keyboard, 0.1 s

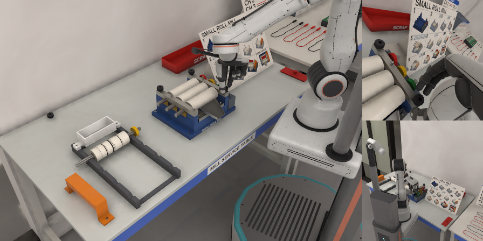R 175 817 1238, 1 100 1, 35 -1 94, 40, tips 21 36 176, 34 97 178, 9 97 178, -14 57 93, -30 55 84. Base. Camera 1762, 0 63 78, 100 0 0

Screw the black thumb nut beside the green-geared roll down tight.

-
